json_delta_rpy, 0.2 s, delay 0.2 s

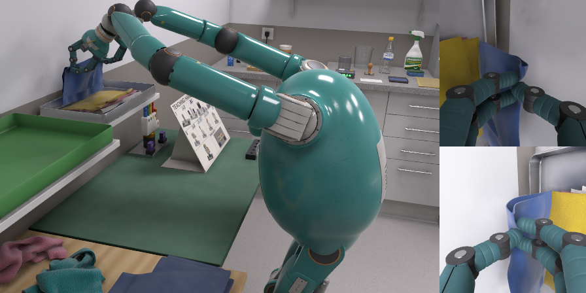R 745 -75 470, 71 1 -70, -70 -2 -71, 0, tips 0 2 140, 12 12 144, -12 10 146. L 737 103 465, 71 2 -71, 71 2 71, 0, tips 0 7 141, 12 -3 145, -12 -2 145. Base. Camera -131 1350 776, 27 -89 -36, -95 -31 3

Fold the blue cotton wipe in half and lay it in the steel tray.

{"right": {"position": {"x": -10.2, "y": 0.0, "z": -10.7}, "rotation": {"roll": 0.0, "pitch": 2.8, "yaw": 0.0}}, "left": {"position": {"x": -10.2, "y": -0.5, "z": -10.5}, "rotation": {"roll": 0.1, "pitch": 2.8, "yaw": 0.0}}}
